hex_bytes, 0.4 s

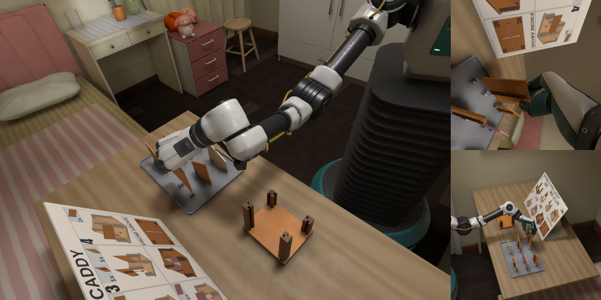R -201 467 443, -51 67 54, -73 0 -68, 1, tips 15 38 124, 23 54 126, 6 55 125, -10 40 62, -22 40 56. Base. Camera 601, -8 71 70, 99 11 0

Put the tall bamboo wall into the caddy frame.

79F7F5752800800800FFF800800800800800800800800800800800800800800800800800800
